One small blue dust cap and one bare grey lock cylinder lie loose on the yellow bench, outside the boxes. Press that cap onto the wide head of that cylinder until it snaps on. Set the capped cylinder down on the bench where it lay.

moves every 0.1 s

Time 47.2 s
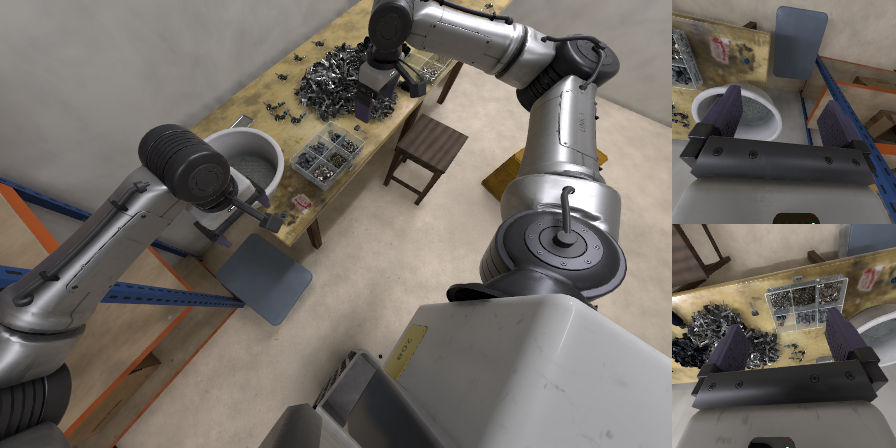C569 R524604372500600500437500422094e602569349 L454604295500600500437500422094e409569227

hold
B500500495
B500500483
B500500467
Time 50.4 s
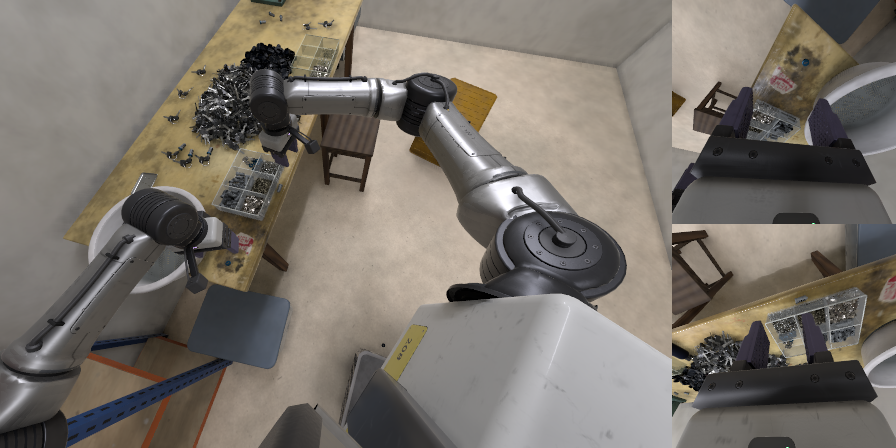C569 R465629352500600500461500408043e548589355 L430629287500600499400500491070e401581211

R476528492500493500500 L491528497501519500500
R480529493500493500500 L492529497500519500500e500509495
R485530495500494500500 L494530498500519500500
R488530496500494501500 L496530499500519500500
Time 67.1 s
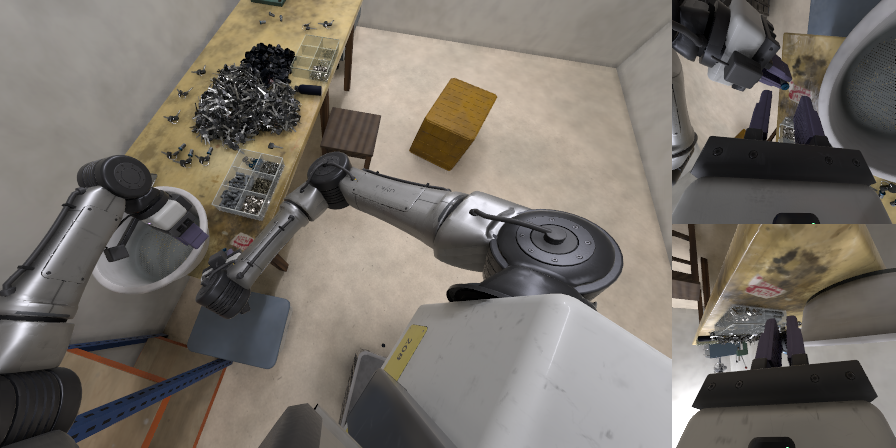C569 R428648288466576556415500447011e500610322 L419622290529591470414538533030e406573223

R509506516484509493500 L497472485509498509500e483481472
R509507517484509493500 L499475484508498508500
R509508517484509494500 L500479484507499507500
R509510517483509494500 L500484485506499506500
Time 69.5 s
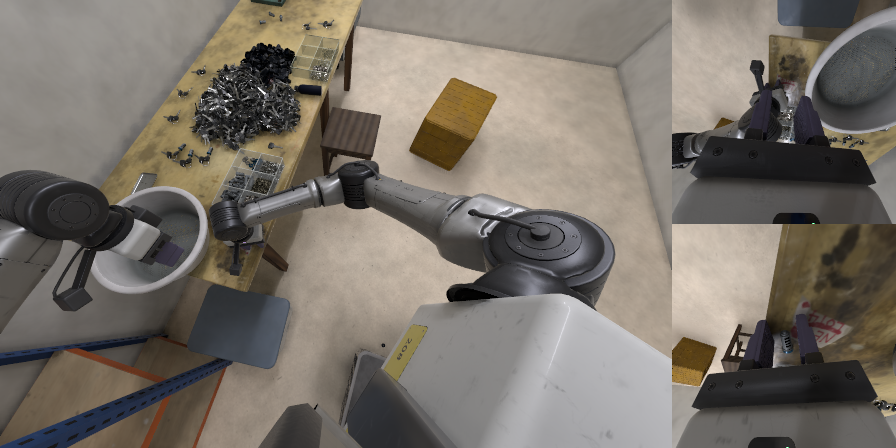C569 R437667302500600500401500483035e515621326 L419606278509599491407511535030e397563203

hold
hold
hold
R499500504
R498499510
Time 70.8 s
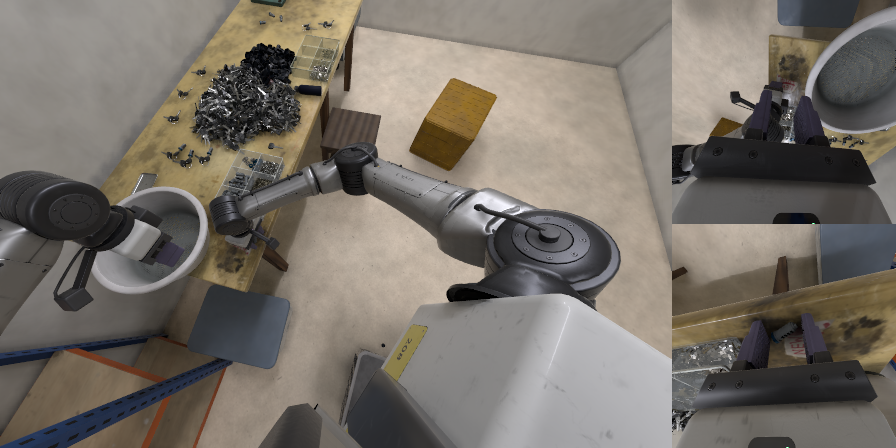C569 R436667305500600500480500402042e513612332 L419607278509599491407511535030e397563203

R503500500500459500500
R508501502500479500500
R510502501e506497507
hold
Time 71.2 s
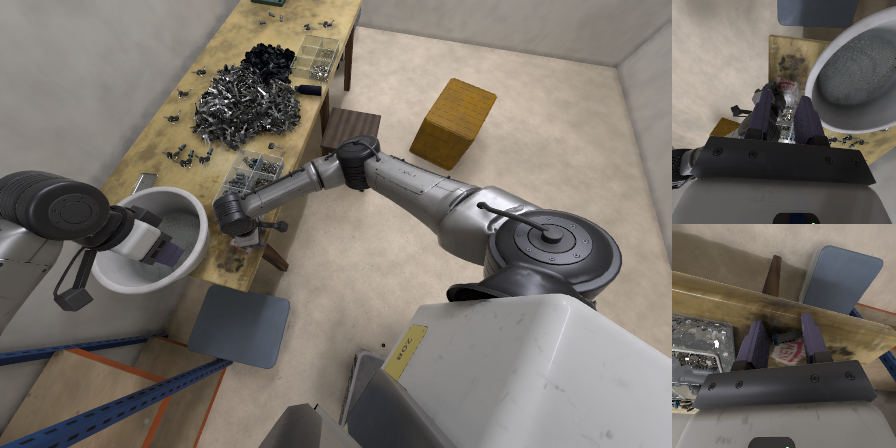C569 R439667306499600500518500402042e515610335 L419606278509599491407511535030e397563203

R501501500
R499500500
hold
hold
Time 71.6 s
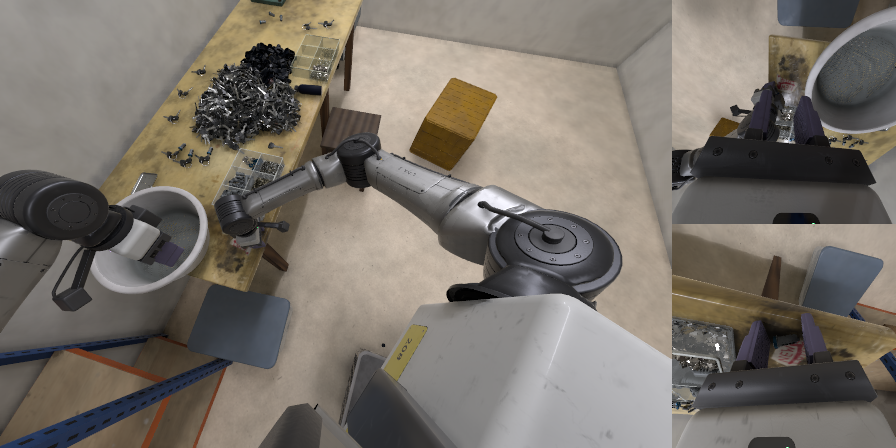C569 R439667306499600500517500402042e515609335 L418606278509599491407511535030e397563203

hold
R500500500500500500487
hold
hold
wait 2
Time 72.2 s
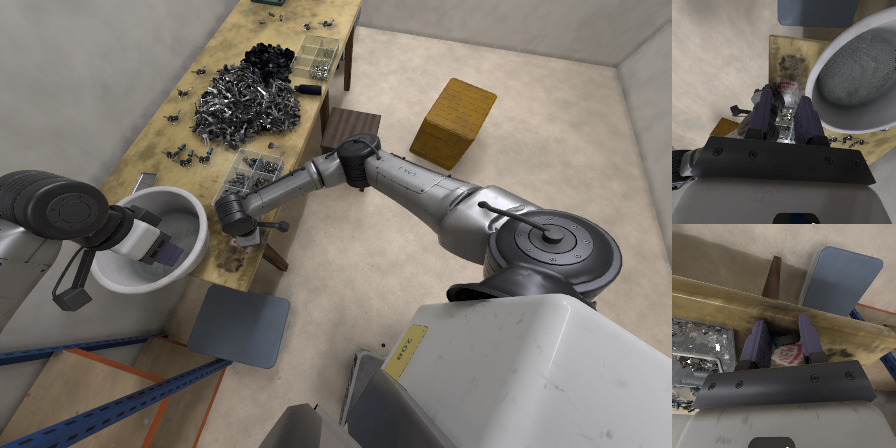C569 R439667306499600500517500402032e515609335 L419606278509599491407511535030e397563203

hold
R500500500500504500500
R501499500500512500500
R504497501500518500500
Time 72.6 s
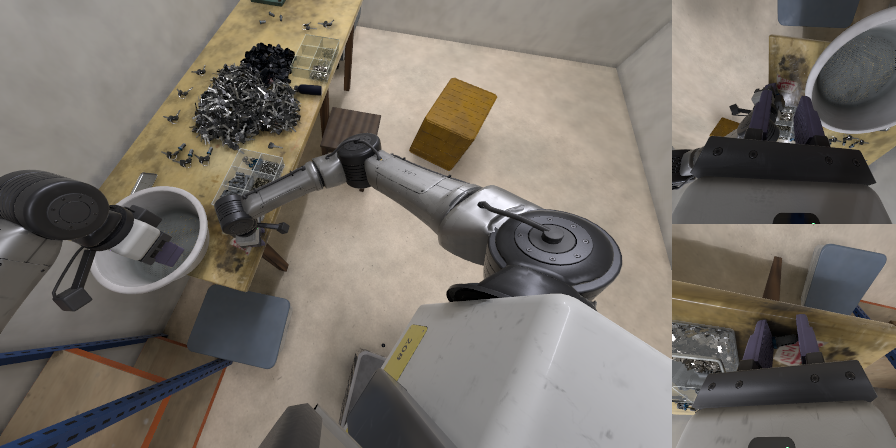C569 R439667306499600500510500400031e515610335 L419606278509599491407511535030e397563203

R507496503500520500500
R510497508500520500500
R514498515500520500500
R516498526500515500500
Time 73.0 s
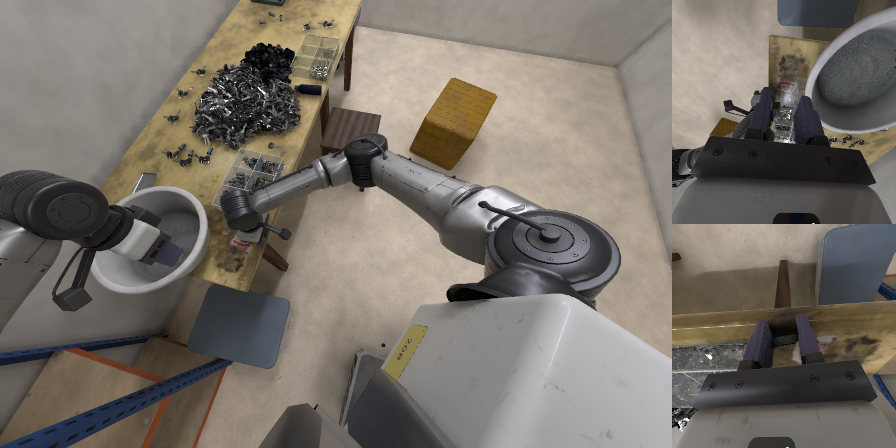C569 R444666309499600501480500402031e520611337 L418606278509599491407511535030e397563203

R515499538500507500500
R513500545
R512500548
R513500548
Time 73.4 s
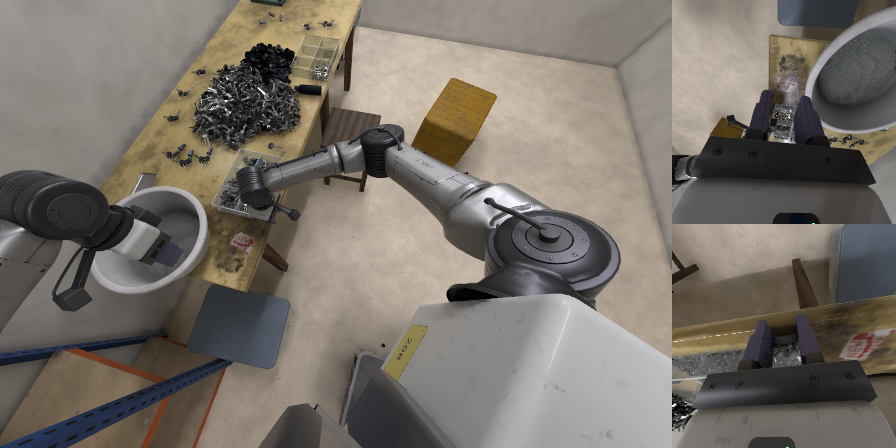C569 R450666327500600500474500403031e529609343 L419606278509599491407511535030e397563203

R513500547e516488512
R511501544
R508502537
R505503525
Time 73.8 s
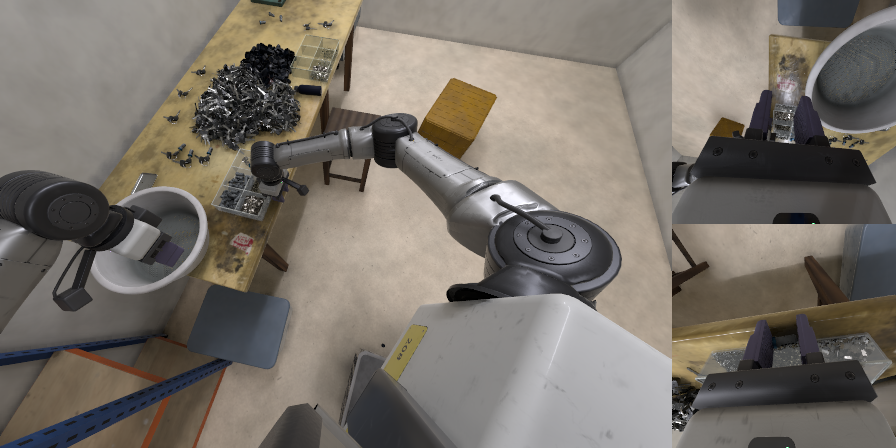C569 R454666345499600500474500403031e535605346 L419606278509599491407511535030e396563203

R502503512
R500503504
hold
R500501500
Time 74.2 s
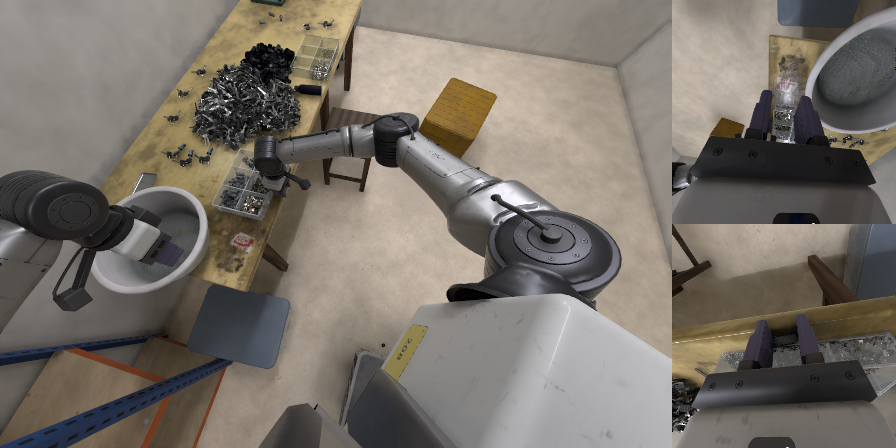C569 R455667349499600500474500403031e535605347 L419606278509599491407511535030e397563203

hold
hold
hold
R500500499500500500512
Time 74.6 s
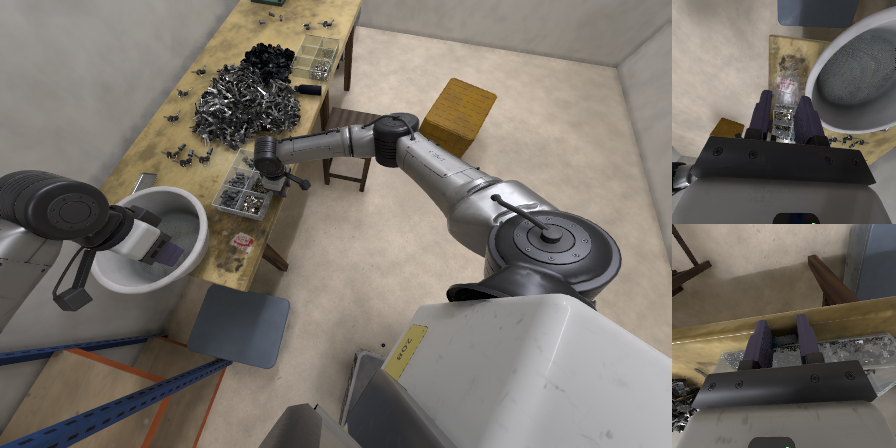C569 R455667349499600501474500403031e535605346 L419606278509599491407511535030e397563203

hold
R500500500
hold
hold
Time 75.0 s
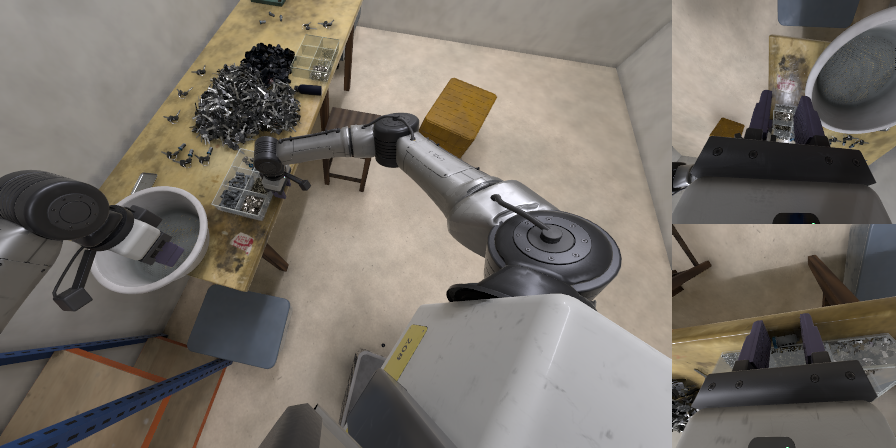C569 R455667349499600501474500403039e535605346 L419606278509599491407511535030e397563203

hold
R500498500
R500493500
R500483500
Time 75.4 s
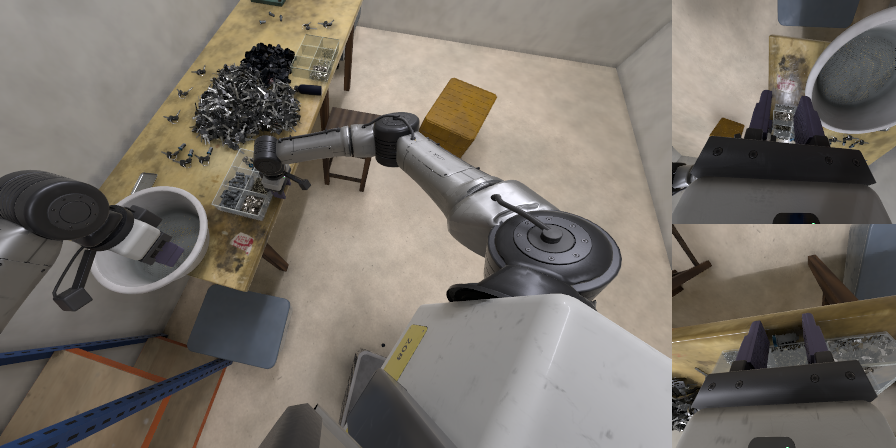C569 R455666349499600501474500403043e535605347 L419606278509599491407511535030e397563203

R501472500
R504462499
R508454499
R510456498
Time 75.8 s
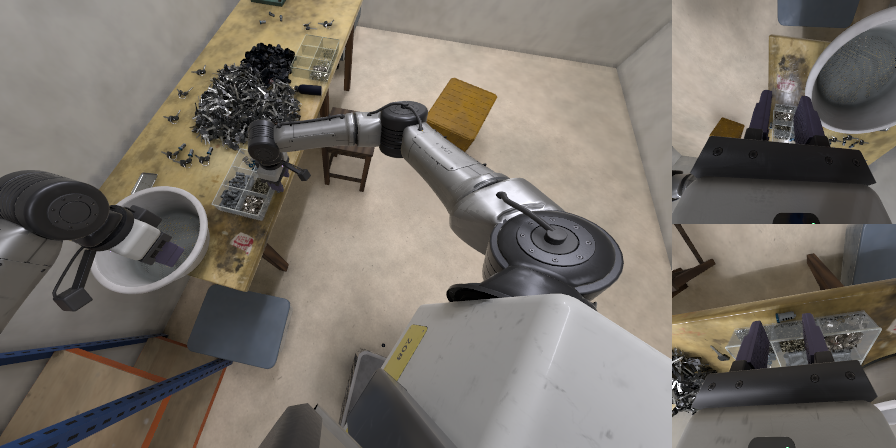C569 R456654348499600501474500403043e539599350 L418606278509599491407511535030e397563203

R510464498
R508477498
hold
hold
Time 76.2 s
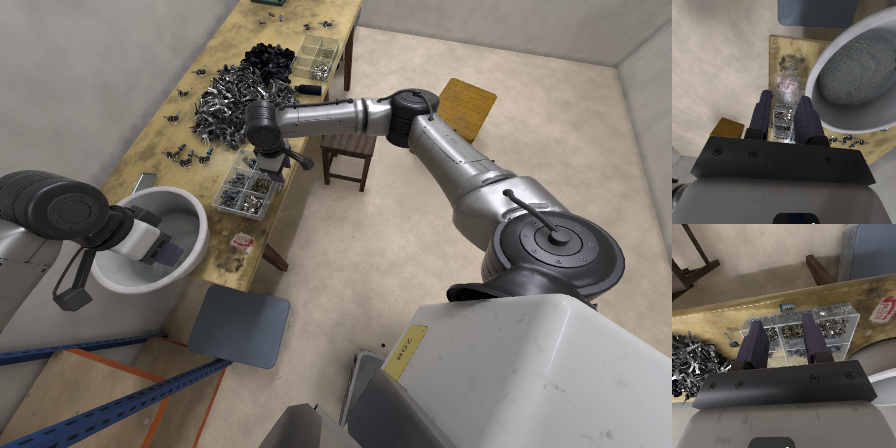C569 R460640347499600501474501403043e542595352 L419606278509599491407511535030e396563203

hold
hold
R500500500
hold
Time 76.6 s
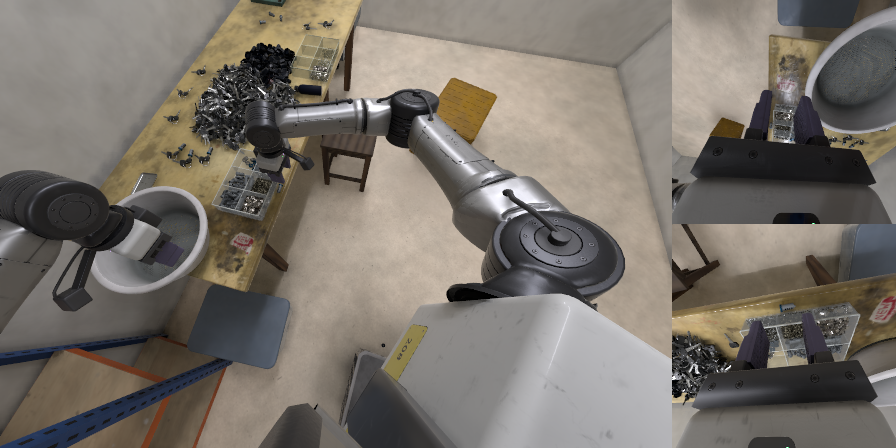C569 R460640347499600501474500403043e542595352 L419606278509599491407511535030e397563203

hold
hold
hold
hold
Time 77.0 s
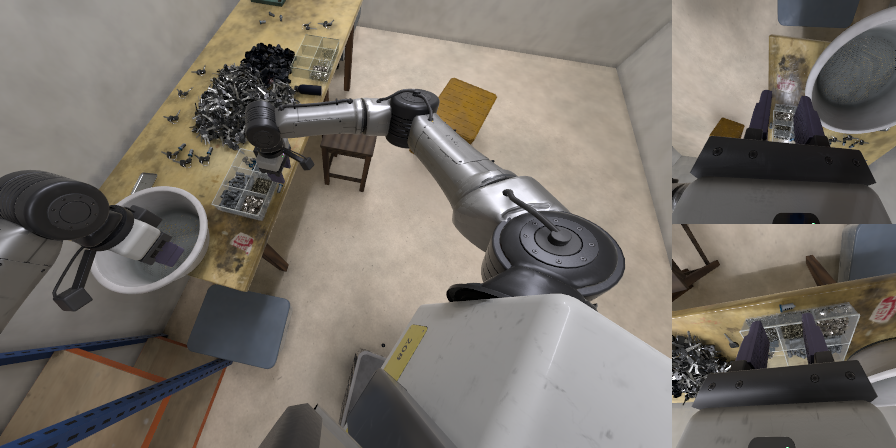C569 R460640347499600501474500403043e542595352 L419606278509599491407511535030e397563203

done
